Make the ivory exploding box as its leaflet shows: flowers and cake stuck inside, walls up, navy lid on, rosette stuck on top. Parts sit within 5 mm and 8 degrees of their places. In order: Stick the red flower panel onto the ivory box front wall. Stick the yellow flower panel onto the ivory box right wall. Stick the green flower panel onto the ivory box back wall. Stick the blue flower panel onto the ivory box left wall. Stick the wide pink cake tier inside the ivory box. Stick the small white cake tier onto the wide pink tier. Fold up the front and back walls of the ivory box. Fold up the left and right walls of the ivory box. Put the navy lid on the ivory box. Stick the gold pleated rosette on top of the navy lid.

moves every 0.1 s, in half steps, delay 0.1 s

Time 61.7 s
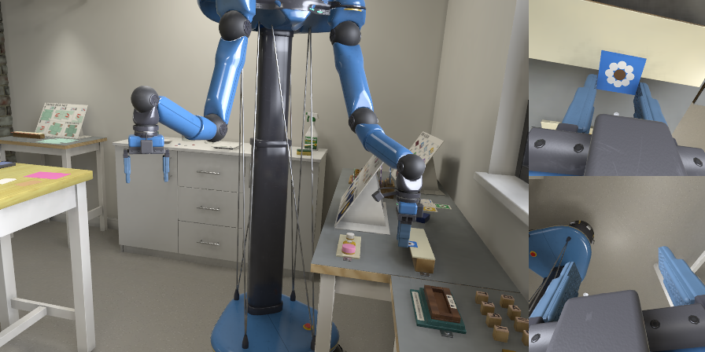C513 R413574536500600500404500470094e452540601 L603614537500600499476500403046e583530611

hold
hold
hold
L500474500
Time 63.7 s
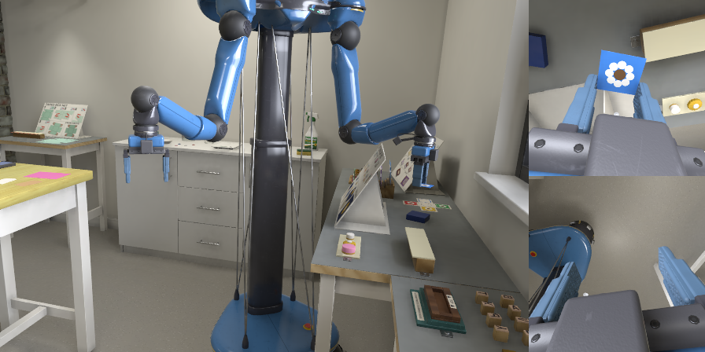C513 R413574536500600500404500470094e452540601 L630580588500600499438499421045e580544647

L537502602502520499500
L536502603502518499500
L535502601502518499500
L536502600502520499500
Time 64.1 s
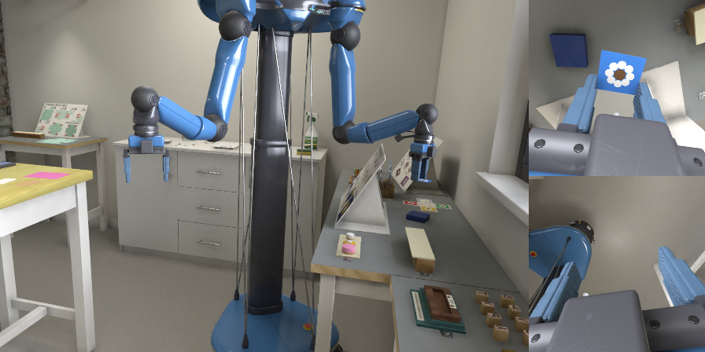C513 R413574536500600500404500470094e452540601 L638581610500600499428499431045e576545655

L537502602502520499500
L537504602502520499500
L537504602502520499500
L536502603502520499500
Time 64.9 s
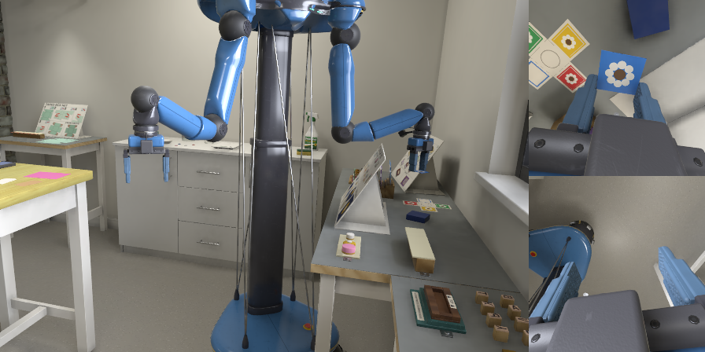C513 R413574536500600500404500470094e452540601 L653581655500600499410499456045e577545659

L538502604502520499500
L537504602503520501500
L537506602503522501500
L539510601502524499500
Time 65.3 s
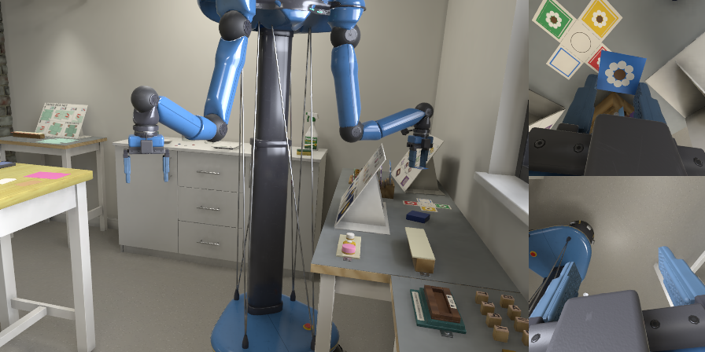C513 R413574536500600500404500470094e452540601 L661582677500600499405499469045e586544662

L542516599502526499500
L546528594502528499500
L549542583502530499500
L547564555502532499500
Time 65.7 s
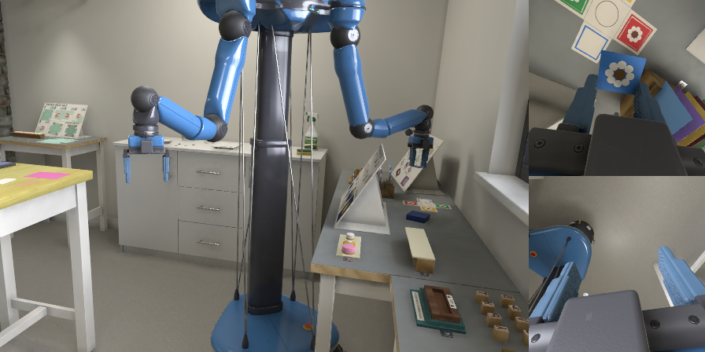C513 R413574536500600500404500470094e452540601 L670586699500600499401499488045e597540670

L547582525502534499500
L540588500502532499500
L535586484501528497500
L527570483501522497500
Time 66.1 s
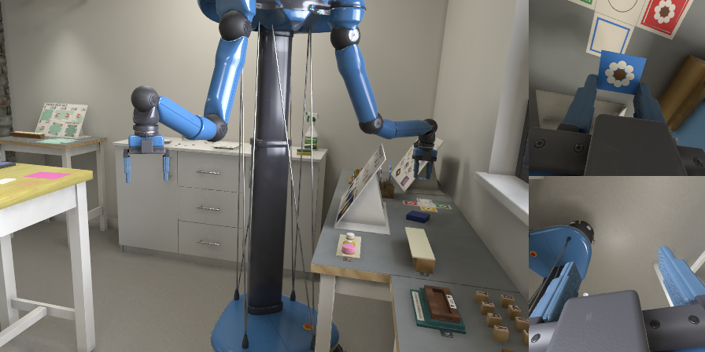C513 R413574537500600500404500470094e452540601 L680603706499600500401499513045e607536675

L517548486501516497500
L510524493
L503506498500502500500
L500500500
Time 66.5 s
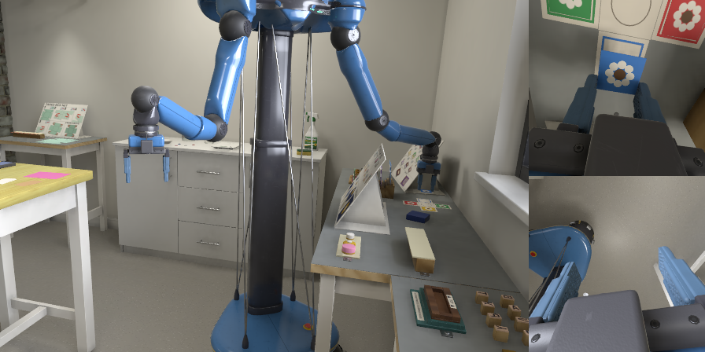C513 R413574536500600500404500470094e452540601 L684614703500600500403500524045e613533675

hold
hold
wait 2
L501500502
hold
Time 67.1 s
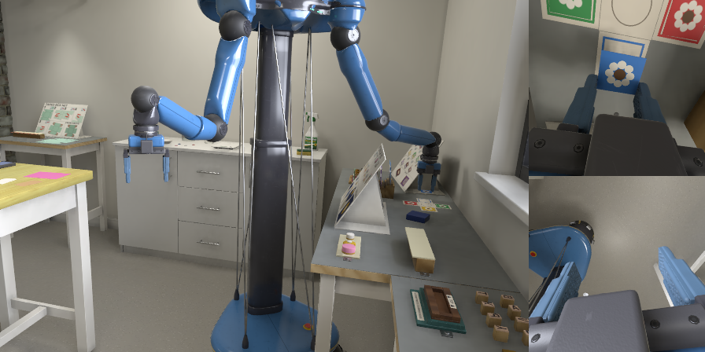C513 R413574536500600500404500470094e452540601 L684614703500600500403500525045e613533675

hold
hold
L499518498
L499538498500498500500
L500542500
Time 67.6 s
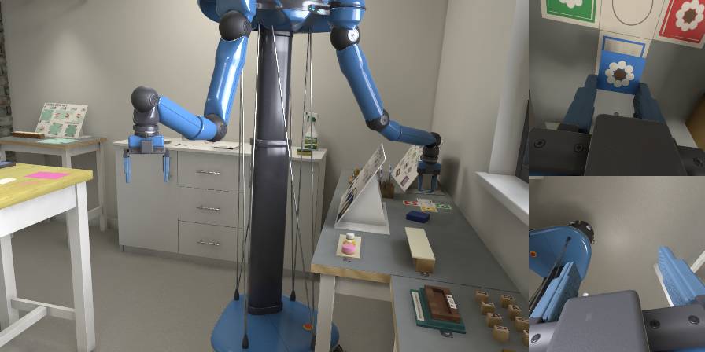C513 R413574536500600500404500470094e452540601 L684616703500600500403500525045e614532676

L498536501
L500526500
L500518500500500500510
L500508500500500500508
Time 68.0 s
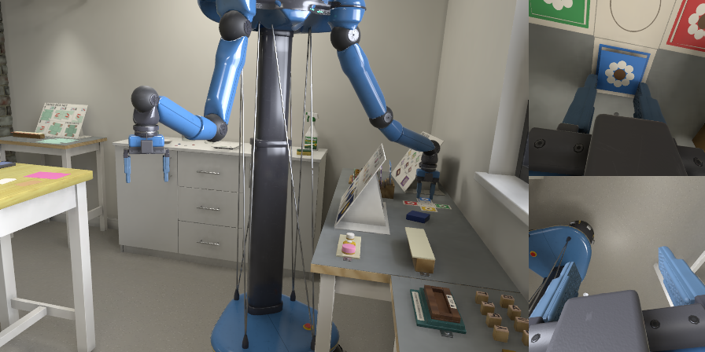C513 R413574536500600500404500470094e452540601 L684624703500600500403500524045e617530677

hold
hold
L499500498
L497494492
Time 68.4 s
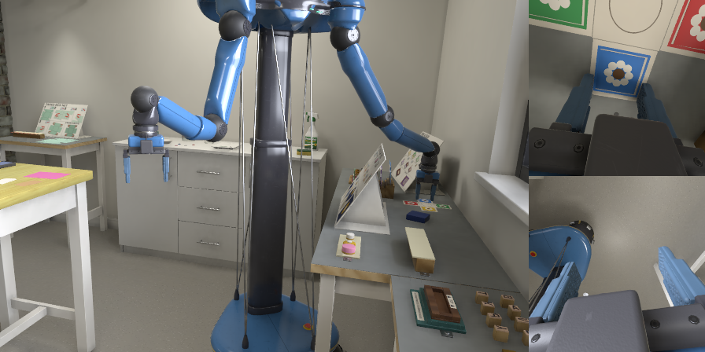C513 R413574536500600500404500470094e452540601 L684625703500600500403500524053e618529677

L496488486
L495490482
L494496480
L497500488
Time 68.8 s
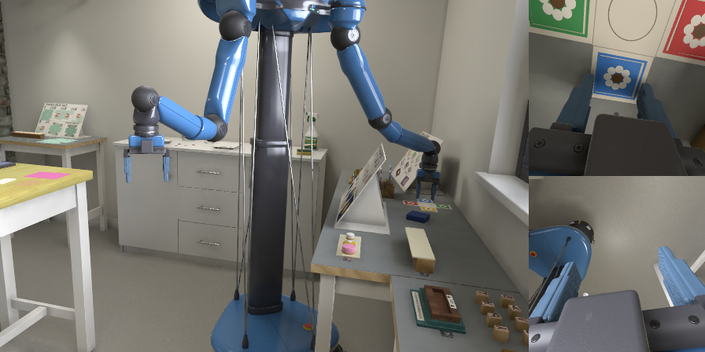C513 R413574536500600500404500470094e452540601 L683623700500600500403500524053e615532675

hold
hold
L500500500500500500473
L500498500
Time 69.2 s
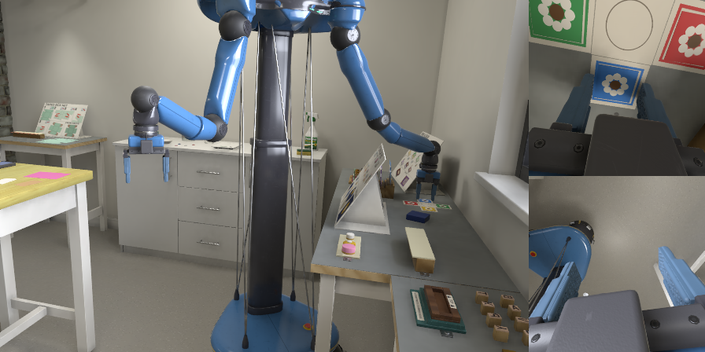C513 R413574536500600500404500470094e452540601 L683624698500600500403500524053e614532674

hold
hold
hold
hold
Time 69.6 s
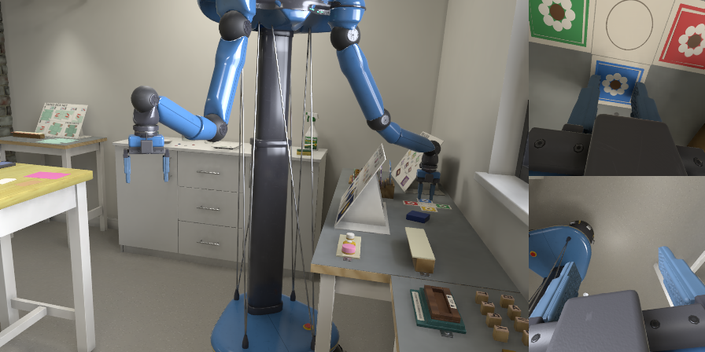C513 R413574536500600500404500470094e452540601 L683623698500600500403500524032e614532674

hold
L500506500
L500510500
L500510500
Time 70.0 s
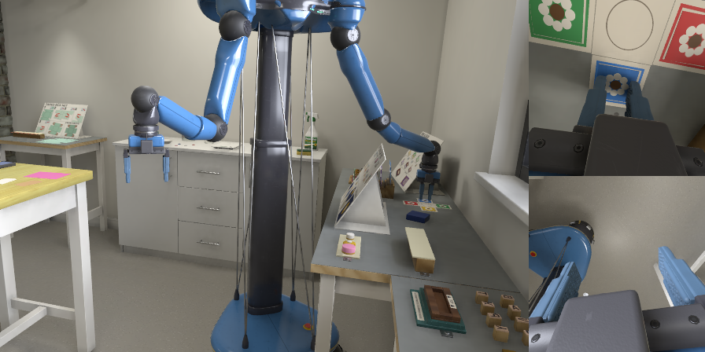C513 R413574536500600500404500470094e452540601 L683624698500600500403500524026e614532674

L500508500
hold
L500506500
hold
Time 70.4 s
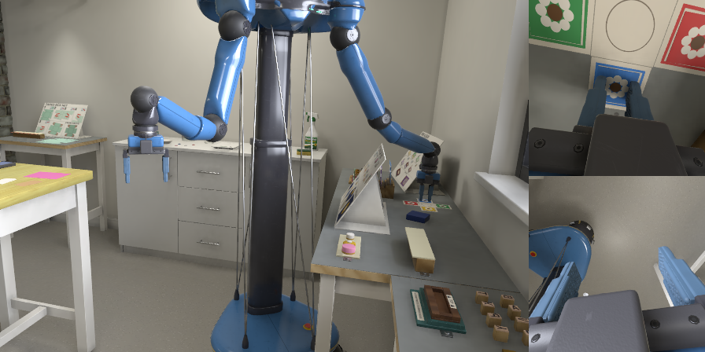C513 R412574536500600500404500470094e452540601 L683625698500600500403500524026e615532675

hold
L500480500
L500450500
L498422497
L493406493
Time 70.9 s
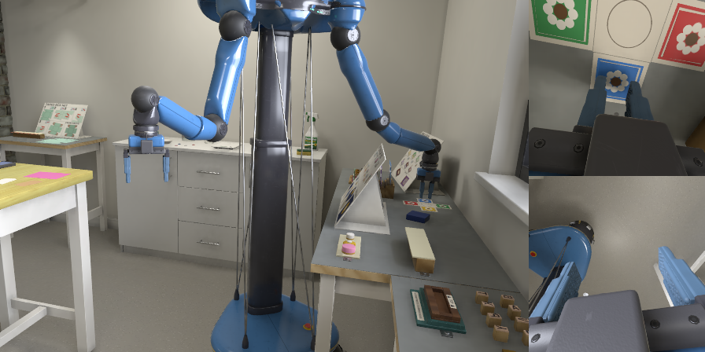C513 R413574537500600500404500470094e452540601 L683620698500600500403500524026e612534674

L491398489
L487396480
L476410459
L464426440
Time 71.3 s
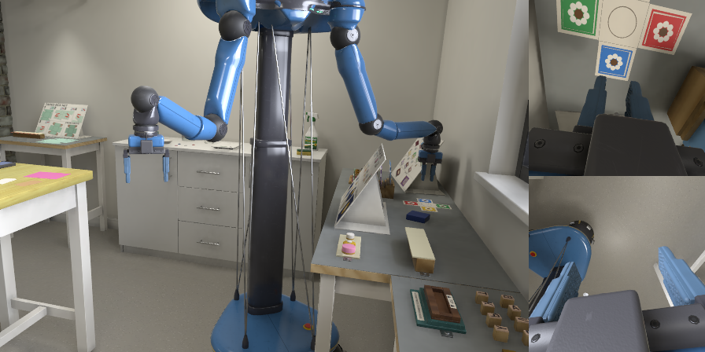C513 R413574536500600500404500470094e452540601 L681598696500600500403500524026e605537670

L455444422497500499500
L448458412494500499500
L446470409
L445476407496500500500
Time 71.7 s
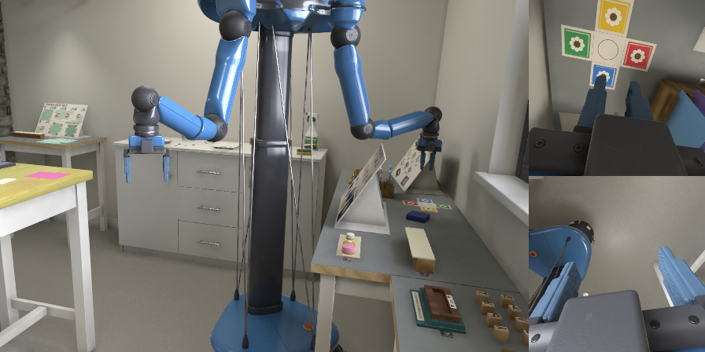C513 R413574536500600500404500470094e452540601 L672585680501600499403502524026e594542664

L444482405494500502500
L444486405494500502500
L445488404496500500500
L445488404496500500500
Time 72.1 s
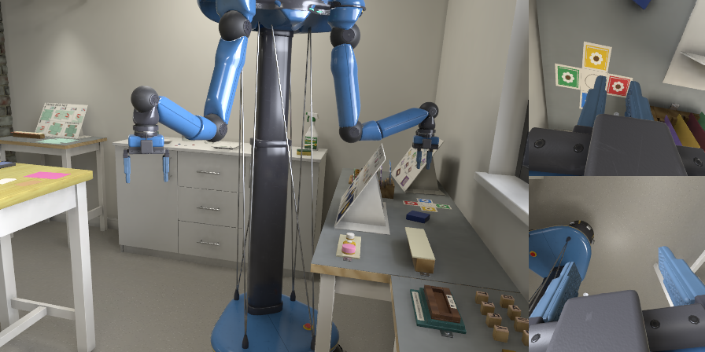C513 R413574536500600500404500470094e452540601 L660580659502600496403502524026e582544659

L444488405496500500500
L444488405494500499500
L444488405
L445488404496500500500
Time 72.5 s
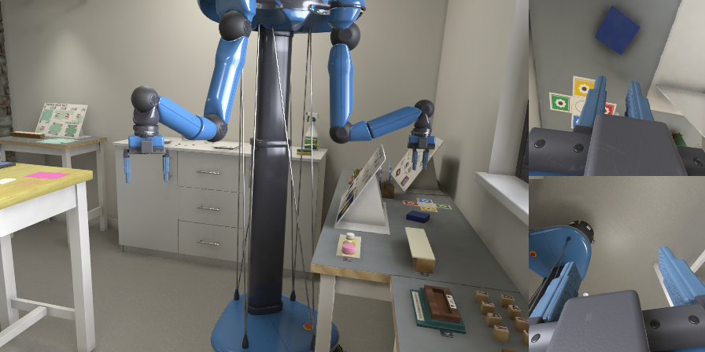C513 R413574536500600500404500470094e452540601 L648578638502600493403504524026e573545658

L445488404496500500500
L444488405496500500500
L445488404493500500500
L444488403
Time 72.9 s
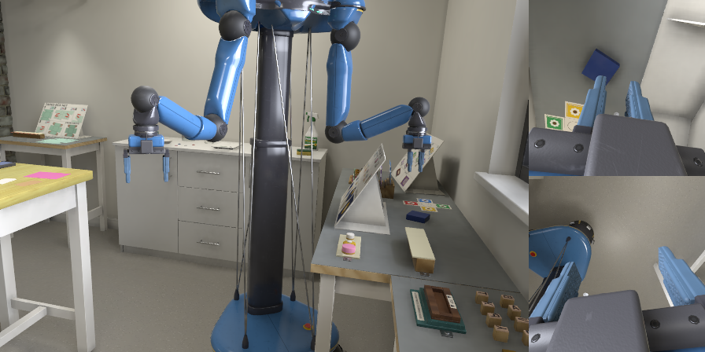C513 R413574536500600500404500470094e452540601 L636575617503600492403505523026e569545659

L444486403496500500500
L445486404496500500500
L444488405494500499500
L444488405494500499500
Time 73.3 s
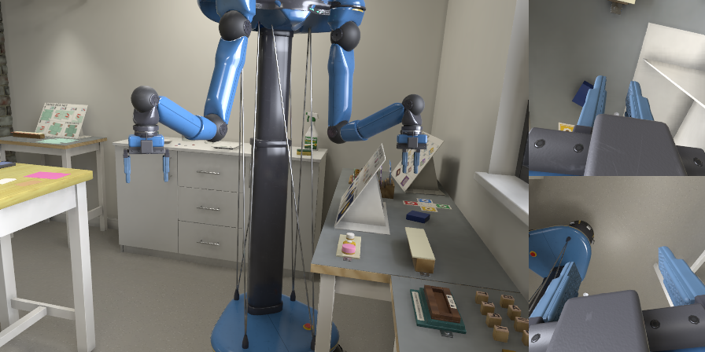C513 R413574536500600500404500470094e452540601 L624572596504599489403506523026e572545657

L441490405494500502500
L439492406494502502500
L435498411496502500500
L429506415496500500500
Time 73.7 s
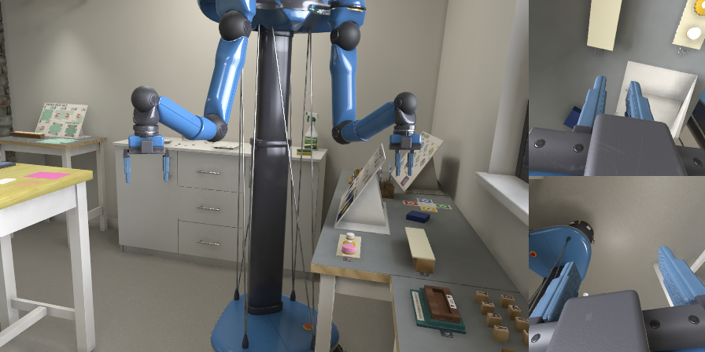C513 R413574536500600500404500470094e452540601 L611570575504599486403508523026e575545649

L422518424
L418528436501500502500
L413540454507500503500
L411554472509500503500
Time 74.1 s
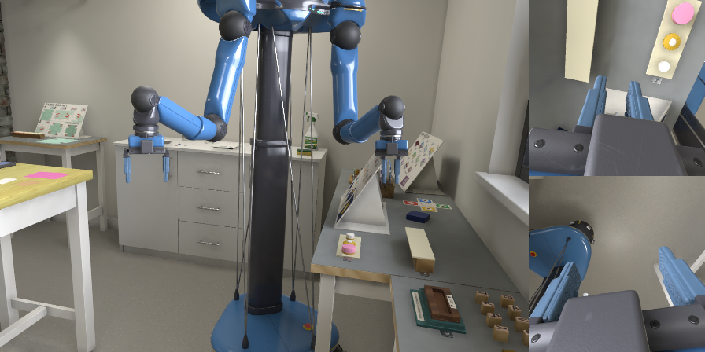C513 R413574536500600500404500470094e452540601 L594574558504599485403508523026e575543640

L414564489509500503500
L416568502510500505500
L418570510510500505500
L426566510509500503500
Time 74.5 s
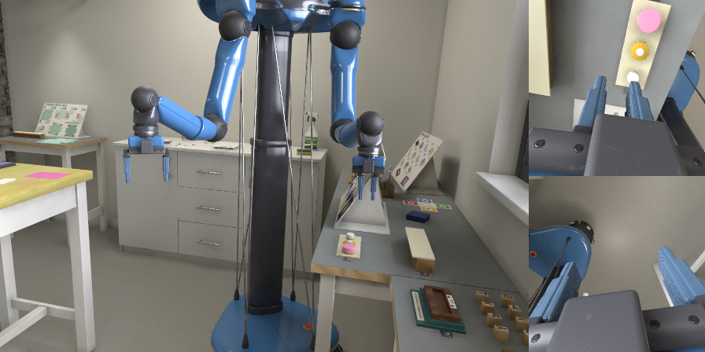C513 R413574536500600500404500470094e452540601 L575588555502600494403504524026e571543637

L441552507507500503500
L457536504504500502500
L478518502
L494504502501500502500
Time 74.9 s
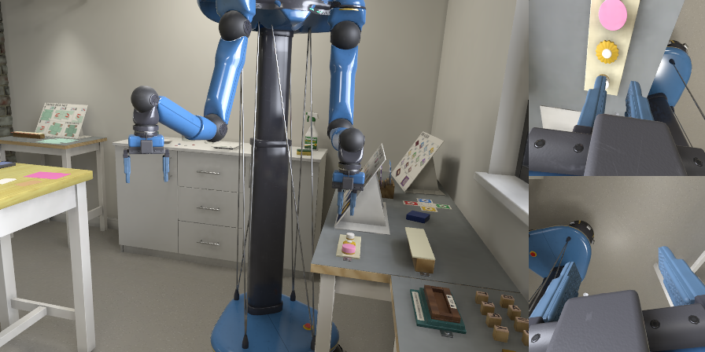C513 R413574536500600500404500470094e452540601 L562600556500600499403501524026e568542637

hold
hold
B501499500
B505495505
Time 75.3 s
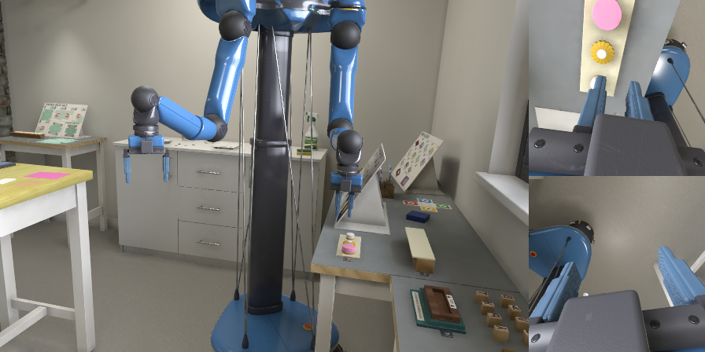C513 R413574536500600500404500470094e452540601 L561600557500600500403500523026e568542636

B513488514
B521480522
B527475527
B529473530
